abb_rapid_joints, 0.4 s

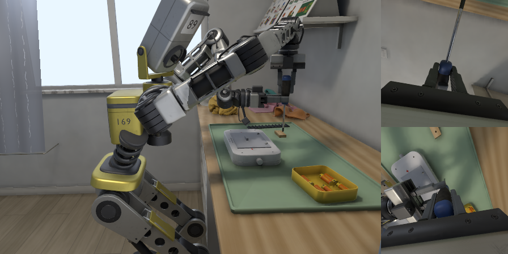R joints 121 3 -95 53 117 -105 -21, 488 -6 232, 0 0 -100, 96 -28 0, 29. L joints 134 5 -129 126 23 -85 -43, 485 -6 201, 98 -17 0, 17 98 0, 27. Torso joints 233. Base. Camera 136 -999 383, 1 96 -27, 100 -2 -2
T_ROB_R: MoveAbsJ [120.5,2.7,-94.8,53.4,117.0,-105.0,-20.7], vmax, fine, tool0;
T_ROB_R: g_MoveTo 29.0;
T_ROB_L: MoveAbsJ [134.3,5.4,-128.6,126.4,23.0,-84.9,-42.8], vmax, fine, tool0;
T_ROB_L: g_MoveTo 26.6;
Set_torso [232.7];
Set_base [0.0,0.0,0.0];

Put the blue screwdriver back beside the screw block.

T_ROB_R: g_MoveTo 52.0;
T_ROB_L: MoveAbsJ [134.3,5.4,-128.6,126.4,22.9,-84.9,-42.8], vmax, fine, tool0;
T_ROB_L: g_MoveTo 0.4;
Set_base [-0.2,0.0,0.0];
